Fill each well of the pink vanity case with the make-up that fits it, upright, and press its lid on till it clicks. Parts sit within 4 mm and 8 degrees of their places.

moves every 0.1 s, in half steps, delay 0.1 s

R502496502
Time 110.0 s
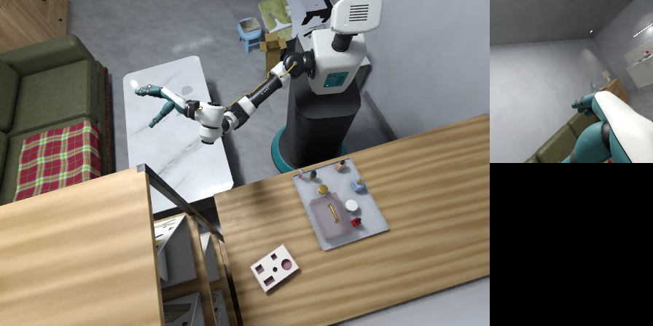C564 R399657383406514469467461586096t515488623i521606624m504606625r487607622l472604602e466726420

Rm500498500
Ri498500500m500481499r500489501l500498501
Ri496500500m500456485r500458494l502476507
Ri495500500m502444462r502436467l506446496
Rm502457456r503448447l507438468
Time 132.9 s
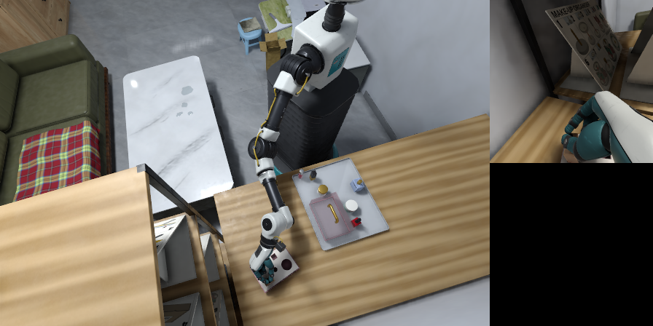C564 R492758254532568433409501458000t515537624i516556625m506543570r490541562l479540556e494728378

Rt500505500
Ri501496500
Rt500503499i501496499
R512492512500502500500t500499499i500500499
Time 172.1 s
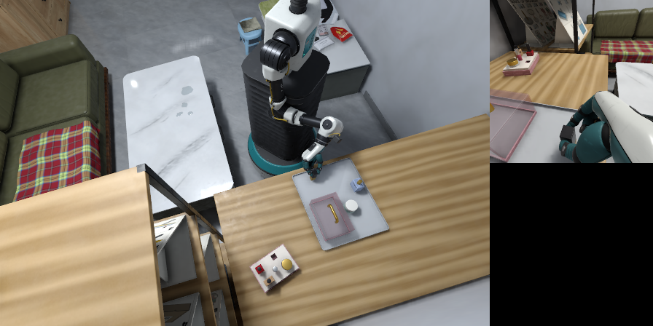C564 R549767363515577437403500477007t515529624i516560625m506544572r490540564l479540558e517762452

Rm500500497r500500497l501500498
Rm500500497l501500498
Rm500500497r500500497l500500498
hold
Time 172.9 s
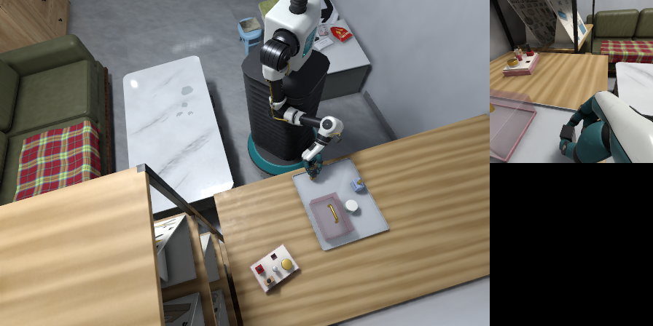C564 R549764363515577437403500477007t515530624i516560625m506544565r490541558l478540553e517762451

R493422485m500500497r500501498l500501498
R484414467500498500500
R476420446500496500500
R466436421500494500500m500501499r500502499l500501499
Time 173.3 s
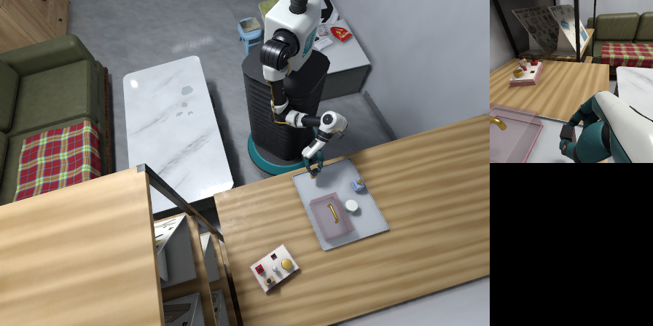C564 R546749355516577438403501475007t515530624i516560625m506544563r490542556l478541551e517761438

R457452401500494500500
R450468386500492500500
R445482378500490500500
R443494375500490502500
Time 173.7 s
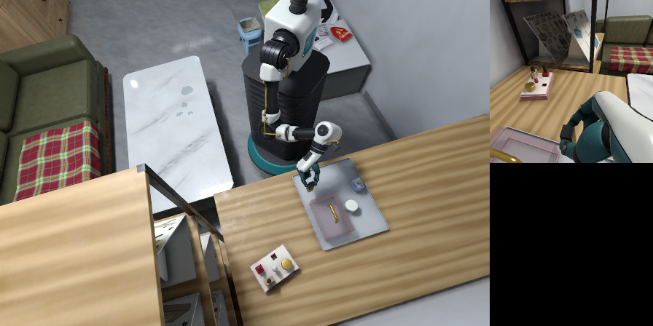C564 R536744332520577439405500469007t515530624i516560625m506545562r490543556l478542551e498750413

R441500375500490500500
R439504375500490500500
R435508379500488500500
R431508380498486500500
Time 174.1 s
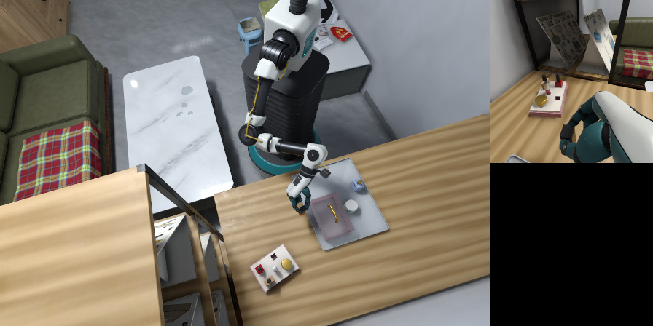C564 R525746311523577441407500464007t515530624i516560625m506545562r490543556l478542551e479730398

R424508384498486498500t502512496
R418510390500484498500
R410514395500484500500
R413518407498484500500
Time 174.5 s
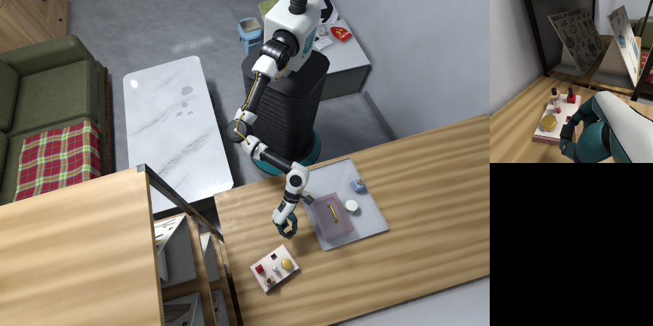C564 R508749286530577444411501454007t516530624i516560625m506545562r490543556l478542551e470714393

R422524422498486500500
R444530444498488500500
R468538470
R489532491
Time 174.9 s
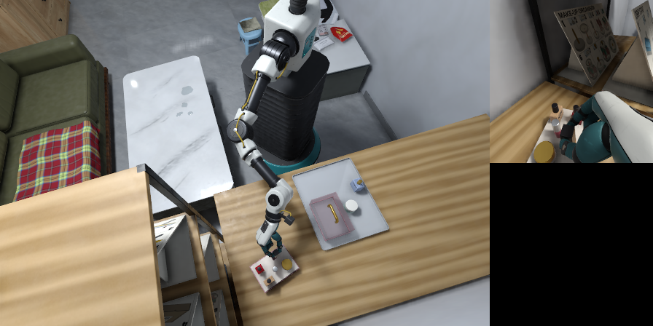C564 R499753276534577446415501448007t516531624i516560625m506545562r490543556l478542551e473716391

R498518502
hold
hold
hold
